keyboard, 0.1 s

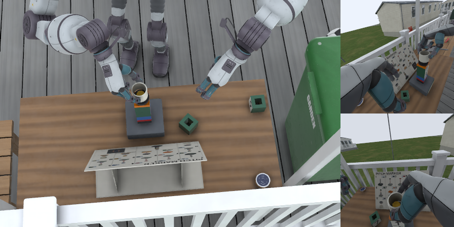R -126 1494 662, 59 81 -5, -9 0 -100, 31, tips 21 23 153, 22 91 154, 9 56 79. L 121 1480 696, -30 94 15, 43 0 90, 74, tips 21 -11 153, 34 -105 155, 9 -106 154. Camera 1804, -1 93 36, 100 1 0

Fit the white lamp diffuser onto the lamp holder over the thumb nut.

R> f3 x15
